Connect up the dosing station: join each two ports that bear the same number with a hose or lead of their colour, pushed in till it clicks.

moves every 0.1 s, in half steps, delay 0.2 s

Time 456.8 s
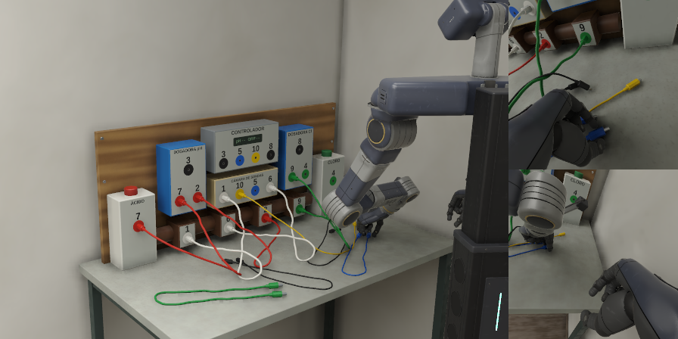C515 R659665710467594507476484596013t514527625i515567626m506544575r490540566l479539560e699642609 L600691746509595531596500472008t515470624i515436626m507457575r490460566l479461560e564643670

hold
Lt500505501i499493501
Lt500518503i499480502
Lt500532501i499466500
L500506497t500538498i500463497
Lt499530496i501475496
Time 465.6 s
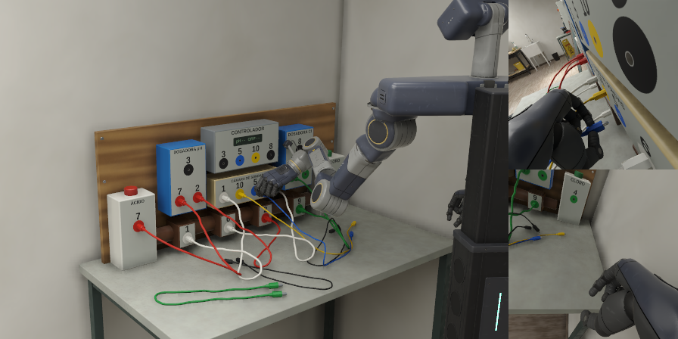C515 R659665710467594507476484596013t514527625i515567626m506544575r490540566l479539560e699642609 L508658739463592512576522561000t517464605i519443607m507455562r490457556l478458551e555637674

hold
hold
hold
hold
hold
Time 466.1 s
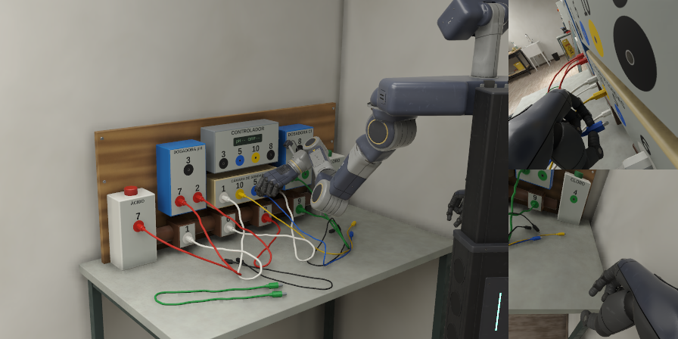C515 R659665710467594507476484596013t514527625i515567626m506544575r490540566l479539560e699642609 L508658739463592512576522561000t517464605i519443607m507455562r490457556l478458551e556637674

hold
hold
L497496503497496500500
L494496508496492499500
L492494509495490496500
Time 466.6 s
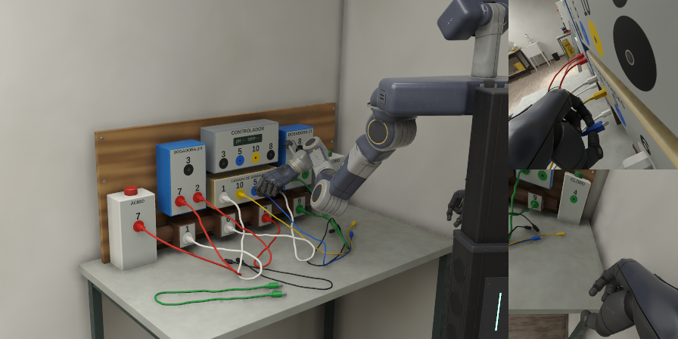C515 R659665710467594507476484596013t514527625i515567626m506544575r490540566l479539560e699642609 L508658739463592511576523561000t517464605i519443607m507455562r490457556l478458551e555636675

L492494509497490495500
L495496506
L496498505
L497498503
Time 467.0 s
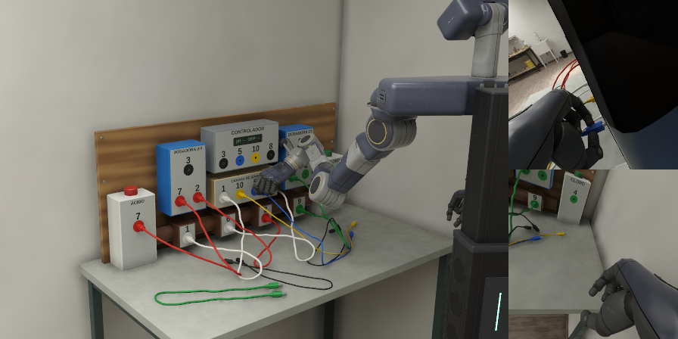C515 R659665710467594507476484596013t514527625i515567626m506544575r490540566l479539560e699642609 L506658741465594506572522566000t517464605i519443607m507455562r490457556l478458551e555632680

L497496503
L497498503
L496498505
L496498505
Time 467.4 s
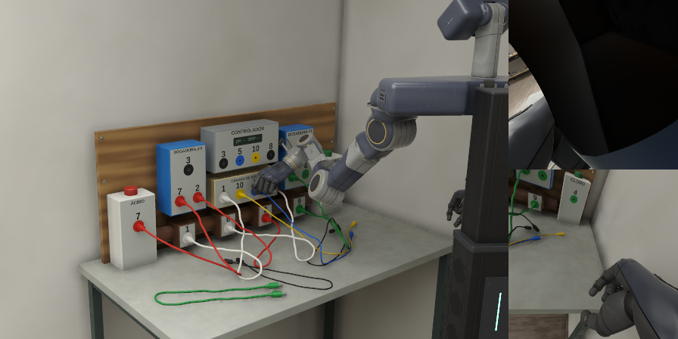C515 R659665710467594507476484596013t514527625i515567626m506544575r490540566l479539560e699642609 L505657742465594507572522565000t517464605i519443607m507455562r490457556l478458551e554631681

L498498506t503478486i507527475
L498498506
L498498506
L498498506
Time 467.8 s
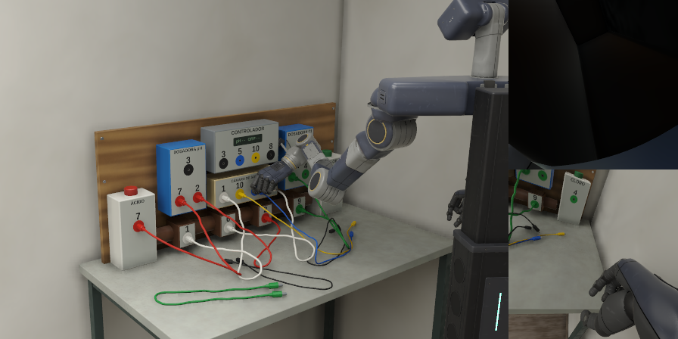C515 R659665710467594507476484596013t514527625i515567626m506544575r490540566l479539560e699642609 L505658743465594506572522566000t517463605i519443607m507455562r490457556l478458551e554630682

hold
hold
L496498507500498500500
L495498512502496501500
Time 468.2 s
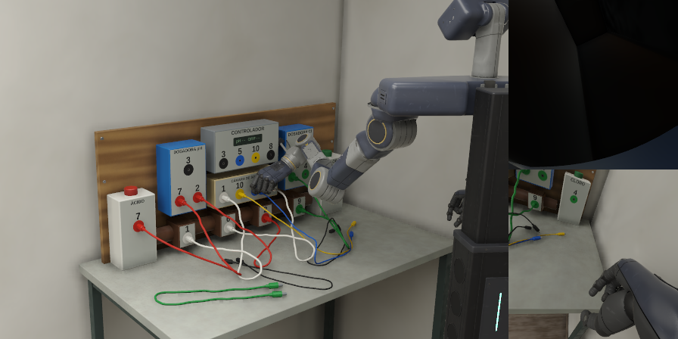C515 R659665710467594507476484596013t514527625i515567626m506544575r490540566l479539560e699642609 L504658744465594506572522566000t517463605i519443607m507455562r490457556l478458551e554630683

L494498513
L491498516502498501500
L492498519500496500500
L493498518502498501500
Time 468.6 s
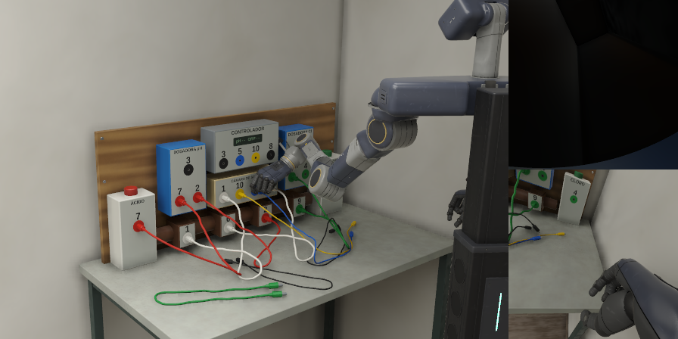C515 R659665710467594508476484596013t514527625i515567626m506544575r490540566l479539560e699642609 L503658745464593506570522568000t516463604i519442607m507455562r490457556l478458551e554628685

L493498518502500501500t507477483i507527480
hold
hold
L498498511t506482488i505522486
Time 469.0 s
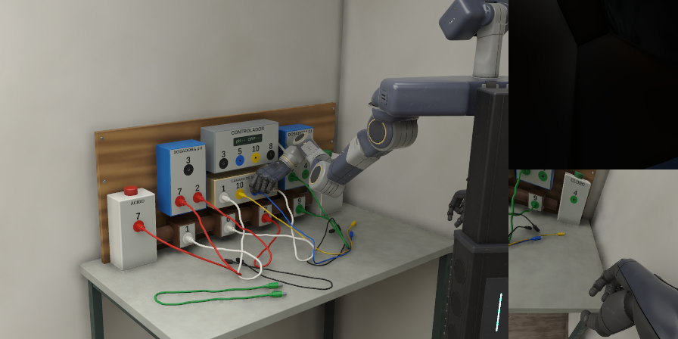C515 R659665710467594508476484596013t514527625i515567626m506544575r490540566l479539560e699642609 L503657745464593505568523570000t514463604i518442607m507455562r490457556l478458551e555626687

L499498507t502494497i502509496
L502500504t500501500i500500499
L503500503t500502500i500498500
L503500500t500504501i500498499
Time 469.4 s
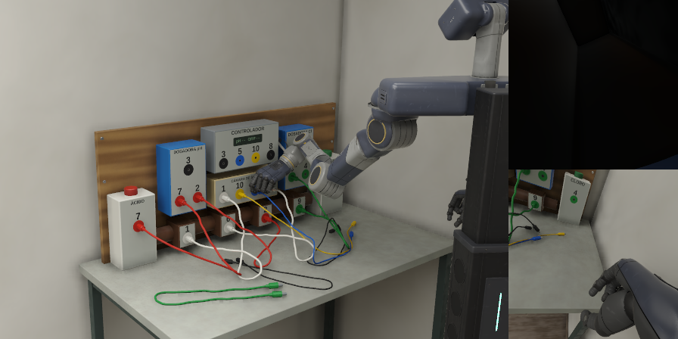C515 R659665710467594508476484596013t514527625i515567626m506544575r490540566l479539560e699642609 L503657745464593506568522570000t514463604i519440608m507455562r490457556l478458551e555627686

Lt500505501i500498499
Lt501507501i499495499m500501505r500502504l501502502
Lt502505501i499495500m500501506l500501503
L506492492t503504501m500499507r500502507l501502506
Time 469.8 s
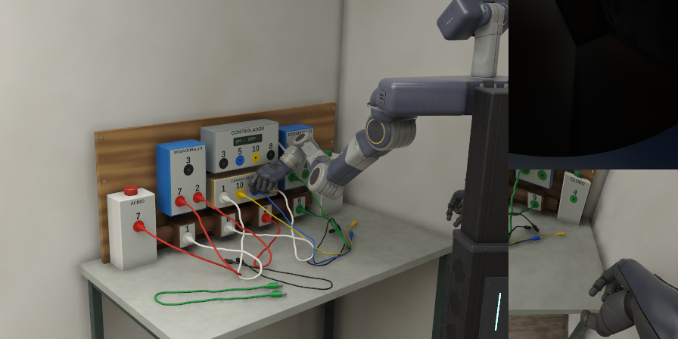C515 R659665711467594507476484596013t514527625i515567626m506544575r490540566l479539560e699642609 L503657746464593506569522569008t514469605i518436607m507456563r490457556l478459551e555628686

L511482483i500499501m500500506r500500504l500501504
L522472471m500500505r500500502
L531466461m500501504r500500502l500500502
L538470456i500501500e539540478
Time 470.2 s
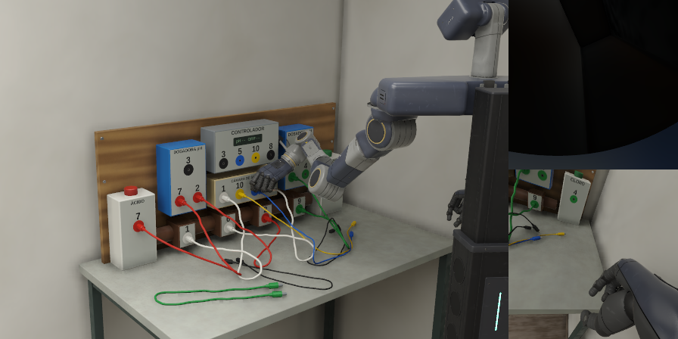C515 R659665710467594507476484596013t514527625i515567626m506544575r490540566l479539560e699642609 L506654743464593506569522569013t517472606i517433608m507456572r490459562l478460557e555630683

L540478453r500500502e577550484
L540482450r500500502l500500501e584546485
L533484455e567532486
L526490464r500501501l501500501e549522489
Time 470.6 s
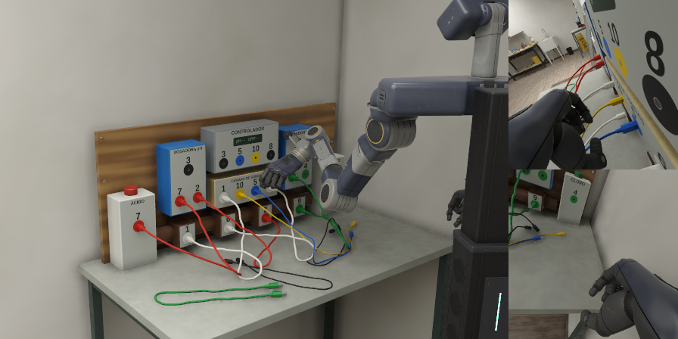C515 R659665710467594507476484596013t514527625i515567626m506544575r490540566l479539560e699642609 L514649733464593506569522569013t517473606i517433608m507457574r490459565l478460558e567639679

L515494479r500501501e528510495
hold
hold
hold
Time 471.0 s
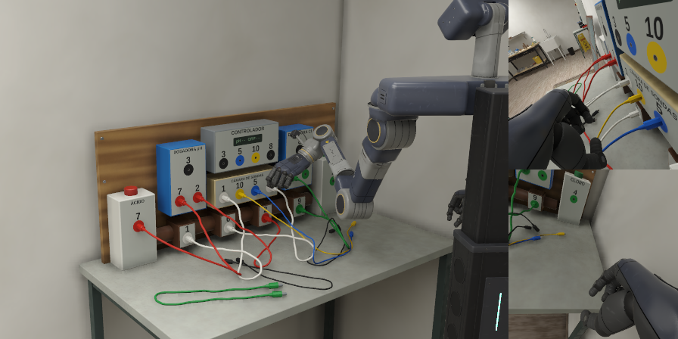C515 R659665710467594507476484596013t514527625i515567626m506544575r490540566l479539560e699642609 L518647728464593506569522569013t517473606i517433608m507457574r490460566l479461559e574642677

L514502502503506500500e514506496
L532506506506514500500e532514488
L556512514508528499500e548522475
L578516522510538498500e545526460
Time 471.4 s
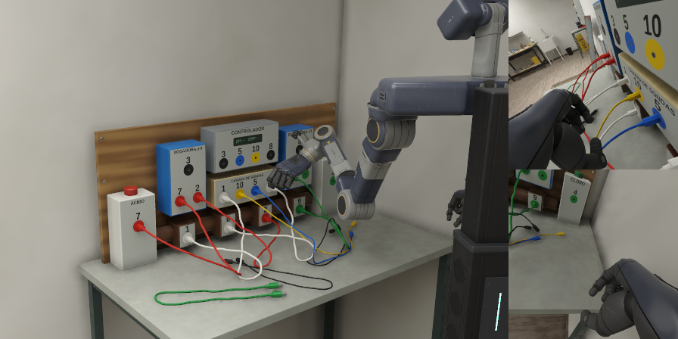C515 R659665710467594507476484596013t514527625i515567626m506544575r490540566l479539560e699642609 L521648729465593509572521566013t517473606i517433608m507457574r490460566l479461559e577643676

L593520527513546498500
L600522530514550496500
L605524532514552493500
L603526533513552490500
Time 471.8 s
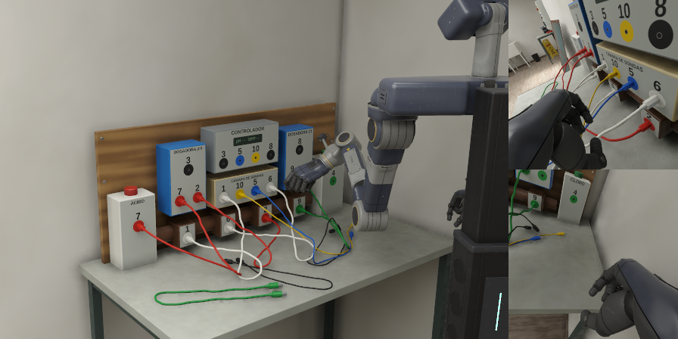C515 R659665710467594507476484596013t514527625i515567626m506544575r490540566l479539560e699642609 L540653735473592528590515541013t517473606i517433608m507457574r490460566l479461559e585649665

L602526535512552489500
L601526536512550489500
L598528539509542489500
L592534547508534491500
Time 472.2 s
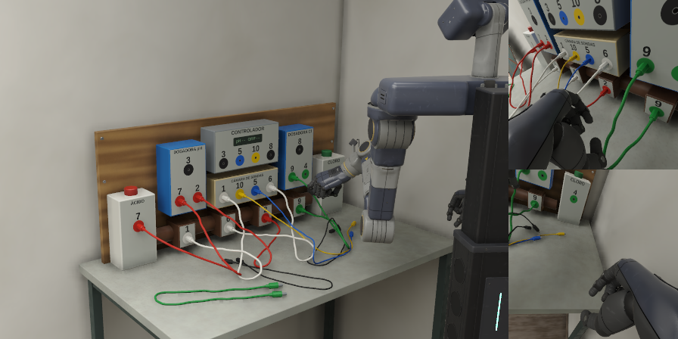C515 R659665710467594507476484596013t514527625i515567626m506544575r490540566l479539560e699642609 L563659744493590543600506504013t517473606i517434608m507457574r490460566l479461559e588652654

L584540556508524494500
L577546563507516495500
L573548568505510497500
L569550567505506497500
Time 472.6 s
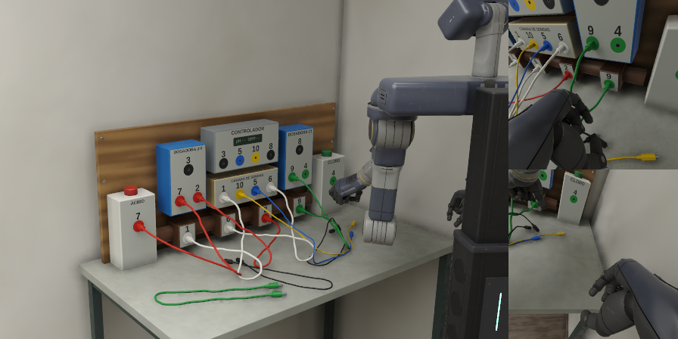C515 R659665710467594507476484596013t514527625i515567626m506544575r490540566l479539560e699642609 L583667757507588547599501485013t517473606i517434608m507457574r490460566l479461559e589652657

L555550555507504498500
L539548544504504498500
L521536528
L508524512
